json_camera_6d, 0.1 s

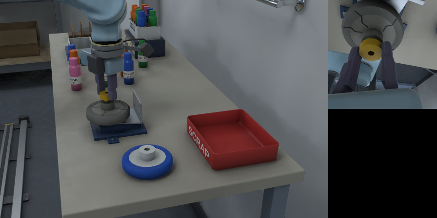R -115 -34 852, 1 90 44, 70 31 -64, 31. Camera 435, 0 -90 -43
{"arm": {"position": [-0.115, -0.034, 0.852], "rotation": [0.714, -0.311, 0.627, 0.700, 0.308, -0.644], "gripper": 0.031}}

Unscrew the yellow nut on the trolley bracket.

{"arm": {"position": [-0.112, -0.036, 0.857], "rotation": [0.318, -0.415, 0.852, 0.948, 0.130, -0.291], "gripper": 0.000}}
